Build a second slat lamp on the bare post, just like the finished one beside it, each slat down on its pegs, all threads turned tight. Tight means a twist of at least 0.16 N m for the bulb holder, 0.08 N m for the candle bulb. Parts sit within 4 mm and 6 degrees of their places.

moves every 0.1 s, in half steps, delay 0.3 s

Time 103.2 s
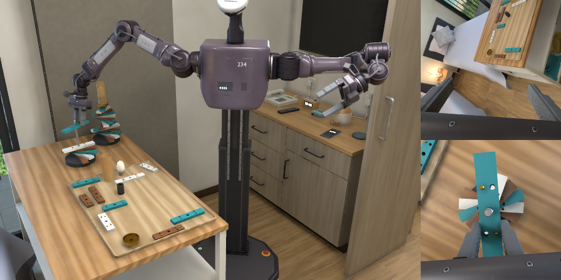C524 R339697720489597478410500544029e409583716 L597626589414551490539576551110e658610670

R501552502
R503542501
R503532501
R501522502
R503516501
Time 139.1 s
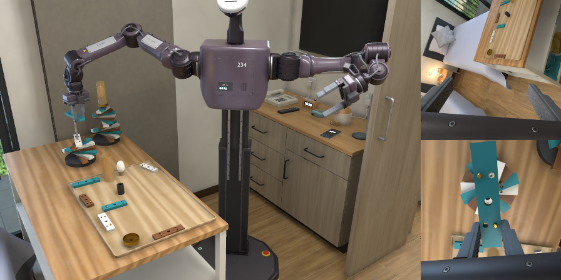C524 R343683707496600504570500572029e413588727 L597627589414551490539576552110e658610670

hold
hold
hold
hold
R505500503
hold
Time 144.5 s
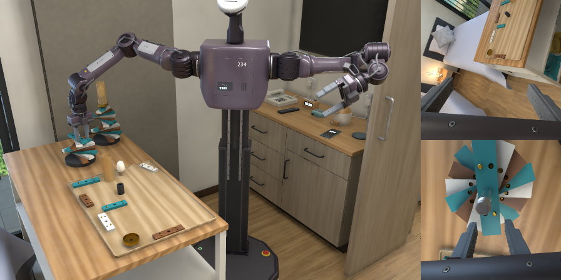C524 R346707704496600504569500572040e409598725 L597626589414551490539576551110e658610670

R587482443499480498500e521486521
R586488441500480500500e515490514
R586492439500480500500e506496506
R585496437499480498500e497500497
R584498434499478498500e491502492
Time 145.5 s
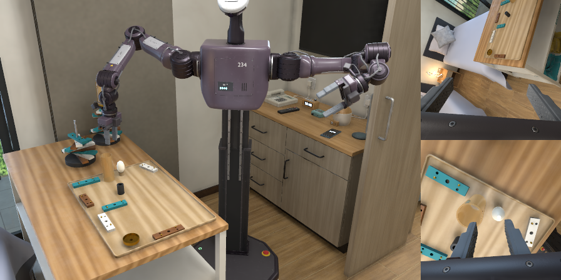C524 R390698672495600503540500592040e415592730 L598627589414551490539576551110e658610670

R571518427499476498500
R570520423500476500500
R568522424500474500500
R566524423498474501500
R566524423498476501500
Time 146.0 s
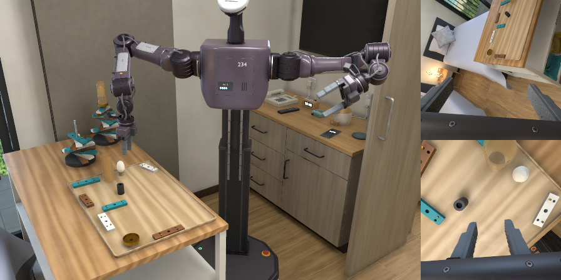C524 R411702651495600501517500598040e403600715 L598627589414551490539576551110e658610670

R563526421500476500500
R561526422500474500500
R561526420500476500500
R560528418500476500500e519546395
R558528419499476498500e529534399
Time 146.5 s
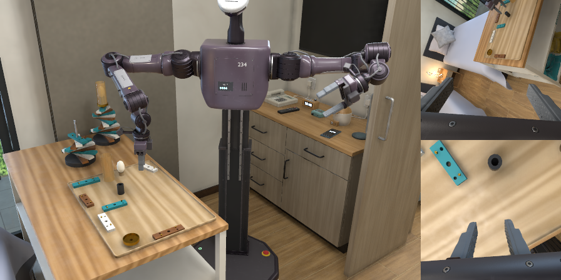C524 R430709628494600500493500600040e396615686 L598627589414551490539576551110e658610671

R558526417497478499500e538524400
R558526419498478501500e544512400
R556526417498478501500e550506405
R553526416500480500500e558510410
R553524416500482500500
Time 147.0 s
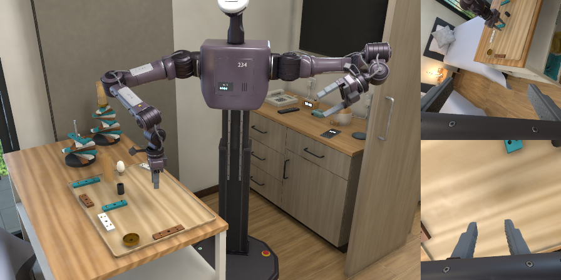C524 R446717605495600499470500596040e402626657 L598627589414551490539576551110e658610671

R554524418498482501500
R551524421498484501500
R542524432497486499500
R532524448497490499500
R519522467
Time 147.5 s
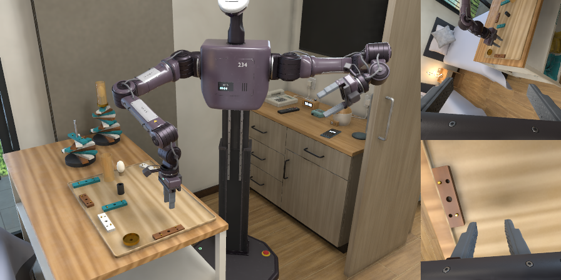C524 R462725581495600498453499588040e419629633 L598627589414551490539576552110e658610671

R511518482500498500500
R503510495
hold
hold
hold
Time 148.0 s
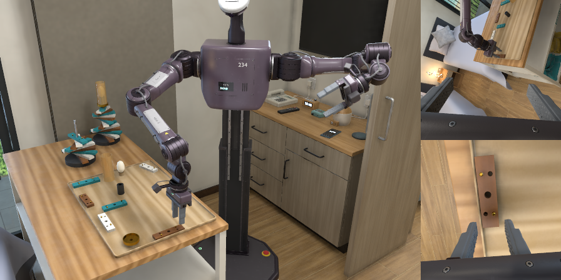C524 R470731567495600497446500584040e432633624 L598627589414550490539576551110e658610671

hold
hold
hold
R496500501
hold
R497498503
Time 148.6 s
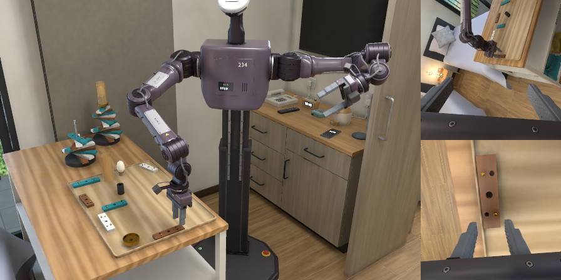C524 R470732567496600497446500584040e433633624 L598627589414550490539576551110e658610671

hold
hold
R498508501
R496518501
R497524503
R497526503
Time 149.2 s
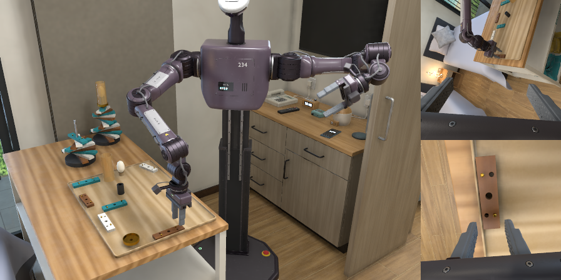C524 R470732567496600497446500584040e432633624 L598627589414550490539576551110e658610671

R497524503
R499516503
R499508503
R499502503
hold
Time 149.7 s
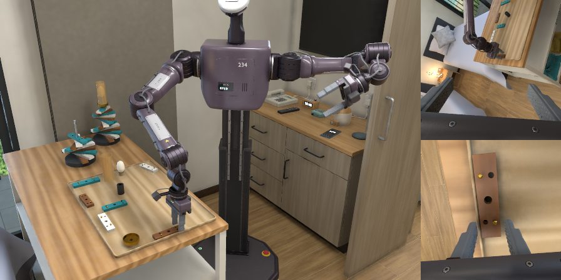C524 R469739567496600497446500584040e435637624 L598627589414550490539576551110e658610671

hold
R499498503500500500460
hold
hold
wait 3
R499490503
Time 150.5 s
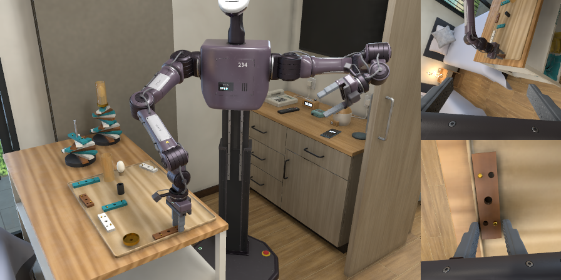C524 R469739567495600497446500584030e435637624 L598627589414550490539576551110e658610671

R499474503
R494460506498502501500
R485454517500504500500
R471452534500504500500
R454452552500508500500
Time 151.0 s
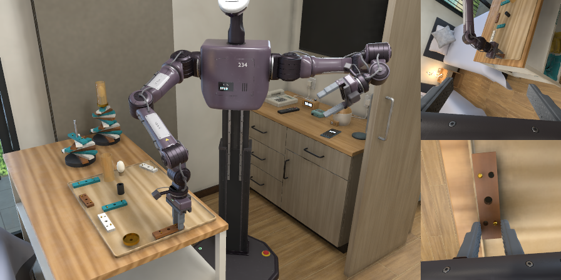C524 R469736567495600497446500584029e434636624 L598627589414550490539576551110e658610671

R442456569499510498500
R436460575501510497500
R434464577502512499500e438472564
R434466577500514500500
R434468577500514500500
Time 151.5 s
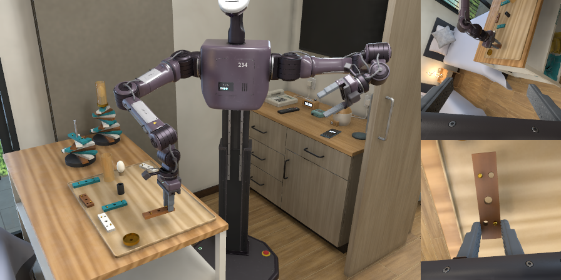C524 R458723580496600497452501588029e419630634 L598627589414550490539576551110e658610671

R432468578502514499500
R432468578502514499500
R432470578500516500500
R433472580500516500500
R433472580500516500500
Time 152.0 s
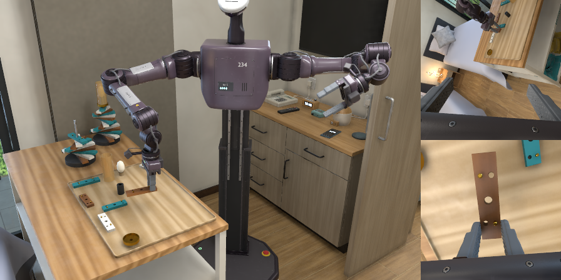C524 R440714601495600498464501593029e402622656 L598627589414550490539576551110e658610671

R432470578500516500500
R432470578502516499500
R432472578503516501500
R432472578501516502500
R432470578500516500500e523478598
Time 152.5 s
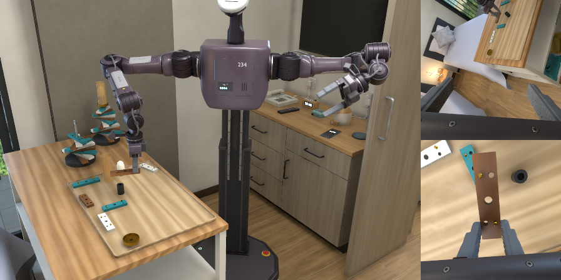C524 R421705623495600498479501598029e396614685 L598626589414550490539576551110e658610671

R435470579500516500500e530470587
R435472579500516500500e534454573
R433472580502516499500e536454566
R432470578500516500500e539454557
R432472578500516500500e540450548
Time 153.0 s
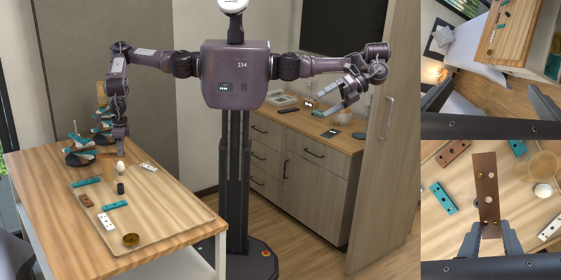C524 R403697645495600499494500600029e401606712 L598626589414551490539576551110e658610671

R432472578501516502500e539462542
R434472577501516502500e535478539
R433472580500516500500e531482532
R433472580500516500500e526484523
R433474580500514500500e520486517
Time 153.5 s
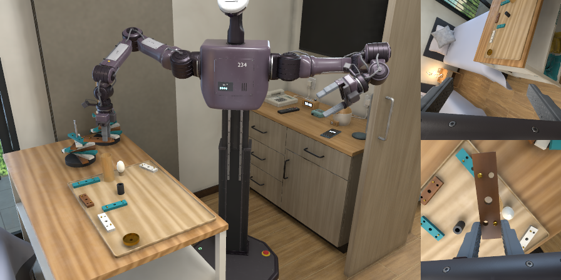C524 R384690666495600500510500600029e412593728 L598627589414551490539576551110e658610670

R433474580500514500500
R433474580501514502500
R433476580503512501500
R434480577500512500500
R436484575500510500500
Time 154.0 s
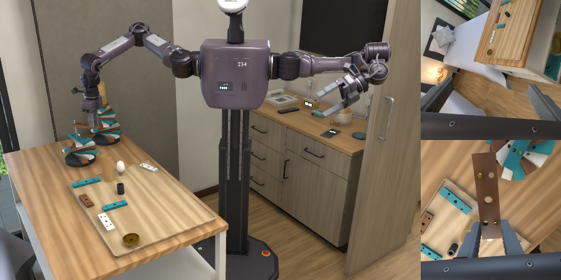C524 R365682688495600501524501597029e419588734 L597627589414551490539576551110e658610670

R445494566501508502500
R458508553501508502500
R474518536
R488524516
R497520505e494516500
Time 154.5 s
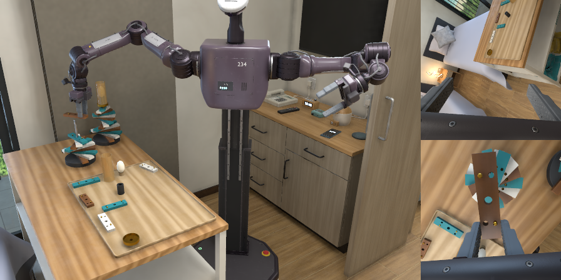C524 R348679707495600501534500594029e418586732 L597626589414551490539576551110e658610670

hold
hold
hold
hold
hold
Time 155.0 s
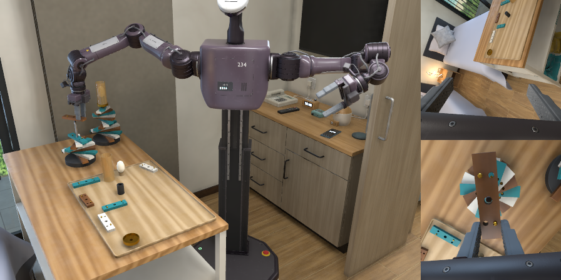C524 R345683711495600502535500594029e416589730 L597626589414551490539576551110e658610670

hold
R503498503
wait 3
R502502499
R503504497500502500500
R502506499
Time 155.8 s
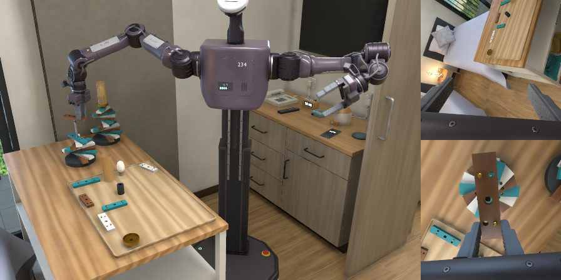C524 R345683711495600502535500594029e416589731 L597626589414551490539576551110e658610670

R503506501
R503508501503500501500
R503510501505500503500
R503508501
hold
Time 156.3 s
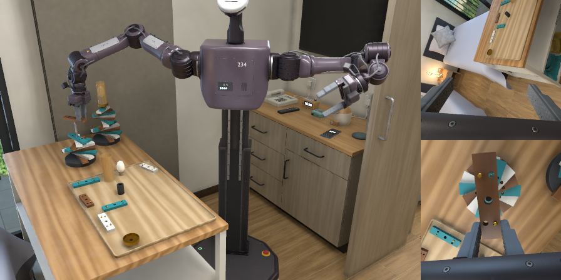C524 R346685710495600502536500593029e416590731 L597626589414551490539576551110e658610670

hold
hold
R502502499503500501500
R502508499505500503500
R502512499
R503514501
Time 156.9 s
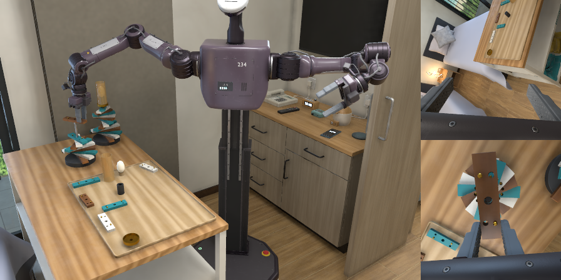C524 R346686710494600504536498593029e415590731 L597626589414551490539576551110e658610670

R503518501494498495500
R503522503490498495500
R503532501492500496500
R503544501
R503548501
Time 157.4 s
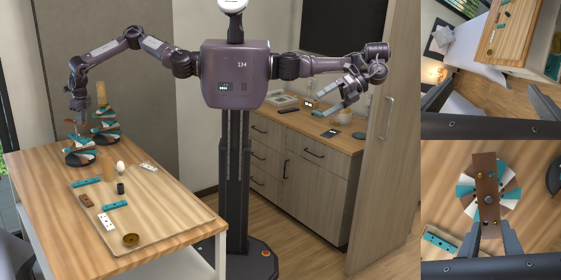C524 R346690710493600505535498594029e414591730 L597626589414551490539576551110e658610670

R503546501
R503538501
R503528501
R503520501
R503514501
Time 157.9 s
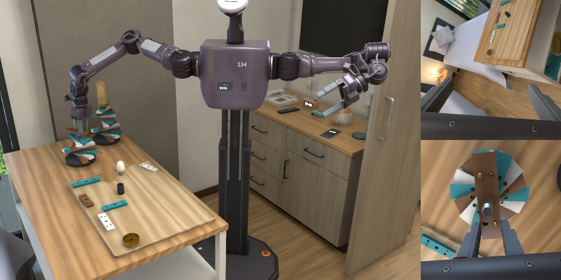C524 R346702710495600502535500594029e412596729 L597626589414551490539576551110e658610670

R503508501
Re501508504
hold
hold
R503502501500500500515
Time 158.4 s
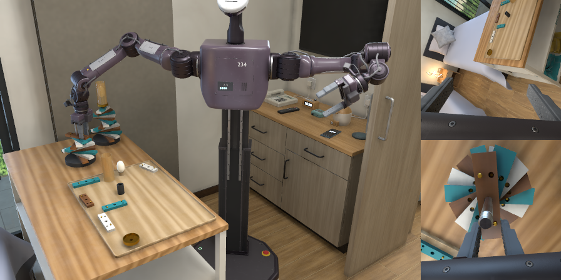C524 R346707710495600502535500594029e410599727 L597626589414551490539576551110e658610670

hold
hold
hold
hold
hold
R503494501
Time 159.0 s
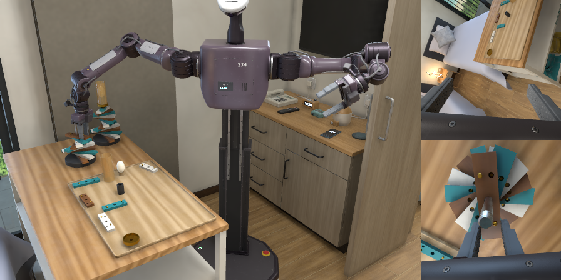C524 R346707710495600502535500594035e411600728 L597627589414551490539576551110e658610670

R508484499
R516472497
R524468488500496500500
R527470479501490502500
R530482461501480502500
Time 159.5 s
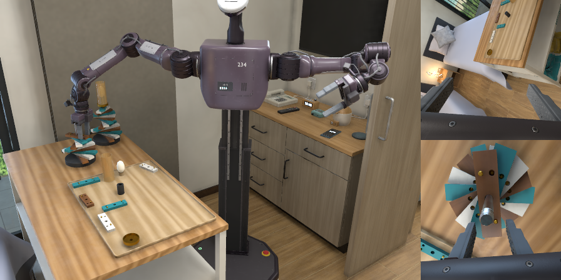C524 R346706710495600502535500594044e411599729 L597626589414551490539576551110e658610670

R531494444501474504500
R531504433499468504500
R531510432499464504500e497502497
R527512433500464506500e491506490
R523514434500464506500e487504485
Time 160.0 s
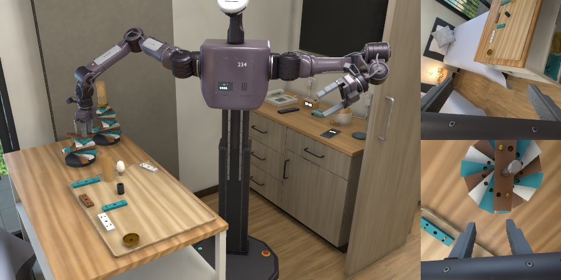C524 R353701701493600502522500598044e415594731 L598626589414551490539576551110e658610670

R524516438499464504500e487504485
R523516440497464505500e486506483
R522516443498462507500e486508483
R520516445498462507500
R520516445497464505500
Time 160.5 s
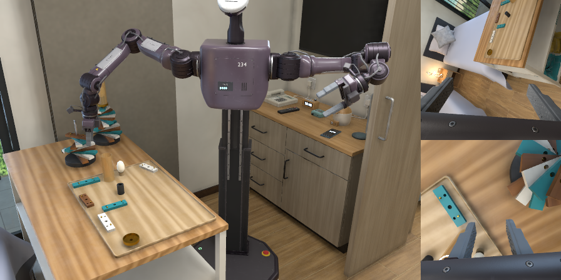C524 R361704682487599498487500599044e412595728 L597626589414551490539576551110e658610670

R521516447497464505500
R519514446495464506500
R519514448495464506500
R519514448497464503500
R519514448497462503500
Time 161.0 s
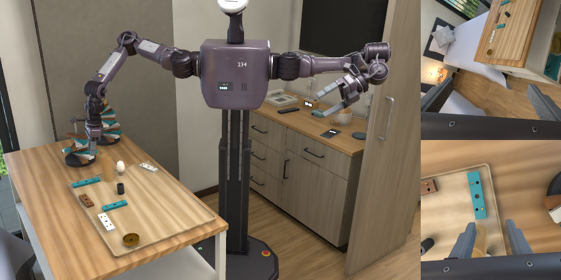C524 R366709666484598492453500588044e408597723 L597627589414551490539576551110e658610670

R519514448495462504500e488516481
R520514450495464504500
R520514450495464504500
R517514448495464504500
R519514448495464504500
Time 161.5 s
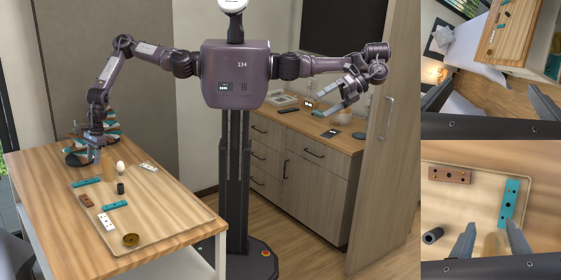C524 R372714649485597481422500563044e403600716 L597627589414551490539576551110e658610670

R521514447494464502500
R520514445492462502500
R519512448492462502500
R521512447494464502500
R520514445494464500500
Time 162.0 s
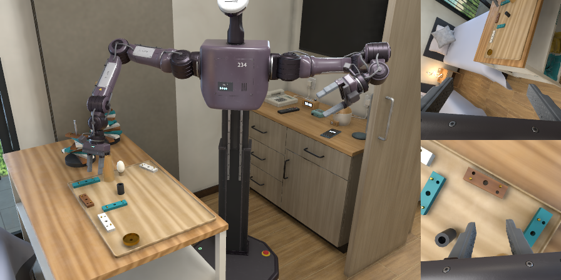C524 R377718635490596473407500536044e400603709 L597626589414551490539576551110e658610670

R520514443494464500500
R521512441494464500500
R524512438494464500500
R524514438494464500500
R526512435496464499500
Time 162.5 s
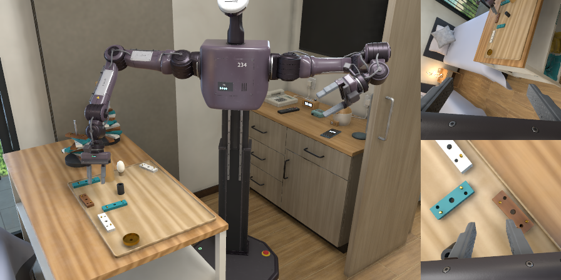C524 R382722619500594465400500500044e397609699 L598627589414551490539576551110e658610670

R527512433496464499500
R527512433494466500500
R524514438496470499500e507524437
R522514449497476499500e508522439
R516512459497482499500
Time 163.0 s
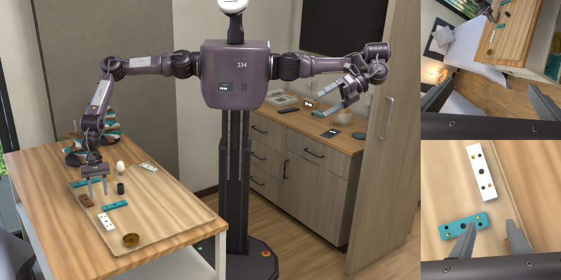C524 R389726601514592463406500465044e396617685 L597626589414551490539576551110e658610671

R511518475
R506516486498498501500
R503510495
hold
R501498502
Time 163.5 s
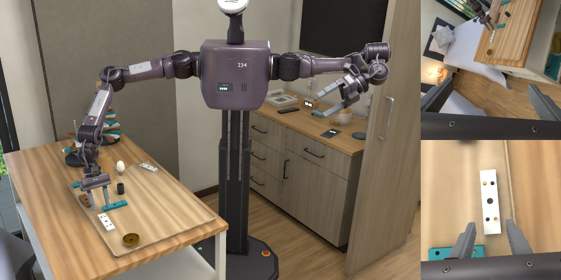C524 R394732587522591464415500447044e398624670 L598627589414551490539576551110e658610671

hold
R501500502
R499506503
R499516504
R501524504
R501528504
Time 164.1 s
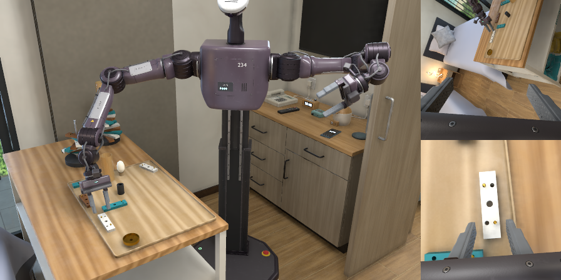C524 R394733586522591464415500447044e398624670 L598626589414551490539576551110e658610671

R501522502
R501514502
hold
R501500502
hold
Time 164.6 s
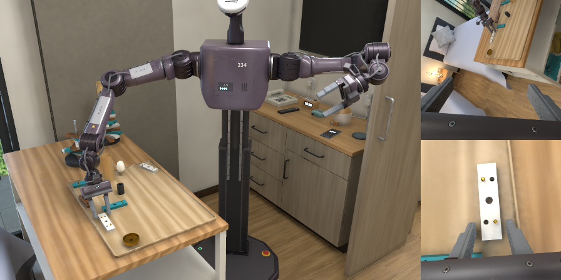C524 R394739586522591464415500447044e399627668 L598627589414551490539576551110e658610671

hold
R501498502499500498460
R501500502499500498460
R501500502500500500460
hold
hold
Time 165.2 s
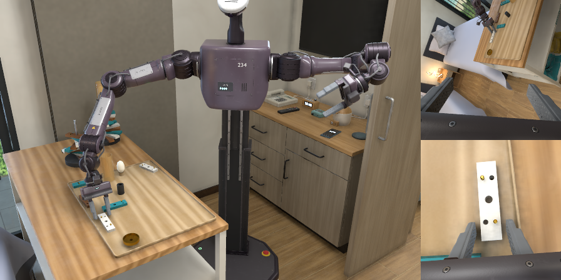C524 R394740587523590464415500447044e400628667 L598627589414551490539576551110e658610671

R501498502500500500470
R501494502
R501482502
R499470503
R496458508500504500500
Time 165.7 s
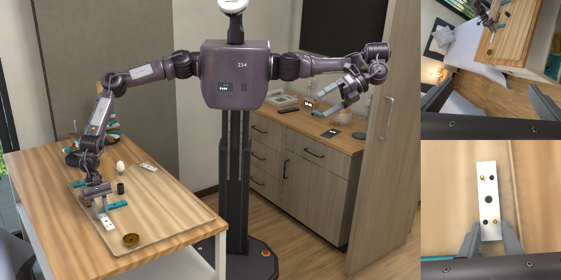C524 R394740587523591464415500447029e400628667 L598627589414551490539576551110e658610671

R490450516500510500500
R478448530500516500500
R463448543500522500500
R452446555500528500500
R449446564499532498500
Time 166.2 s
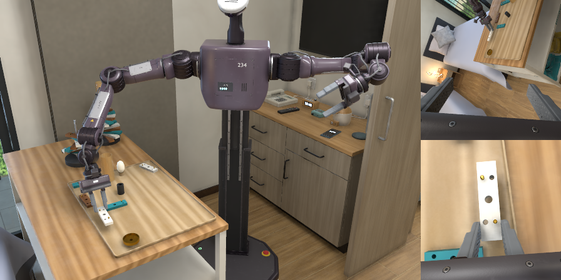C524 R393731588521591463413500450029e398623672 L598627589414551490539576551110e658610671

R450450566499534498500
R452454568500534500500
R456456566500534500500
R460458565500534500500
R462460565500534500500
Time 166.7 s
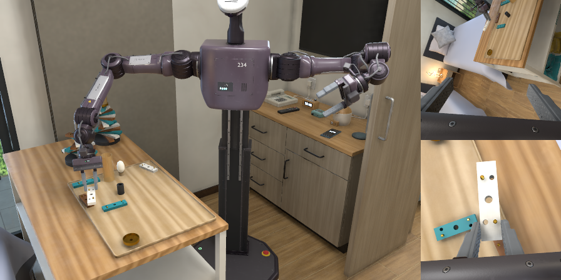C524 R380717603511591459403500476029e396613692 L597626589414551490539576551110e658610671

R464462566500536500500
R468462565500536500500
R471462566500534500500e523482553
R473464567500534500500e525488553
R475464567500536500500
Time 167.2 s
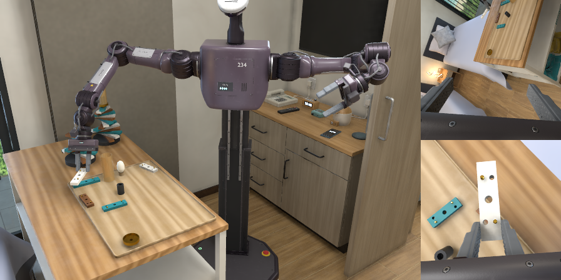C524 R369706621496591458400500510029e400604709 L597626589414551490539576551110e658610671

R477466568500536500500
R479466567500534500500
R479466567500534500500
R482468569500536500500
R483468572500536500500e535490539
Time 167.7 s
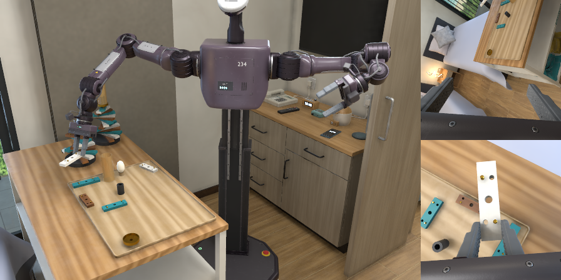C524 R361696640482591462410500543029e408598724 L597627589414551490539576551110e658609671

R484468574500534500500
R484470574500534500500
R484474576500536500500
R486476580500536500500e534492527
R486476582500534500500e536494528
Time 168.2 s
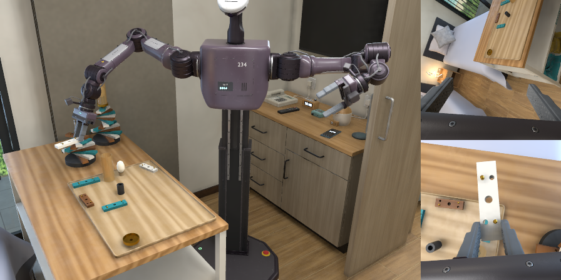C524 R356687659470591470429500571029e418594735 L597627589414551490539576551110e658610670

R485480586500534500500e535492525
R485484586500534500500e532492521
R490490566500526500500
R493494544500516500500
R494498535500512500500
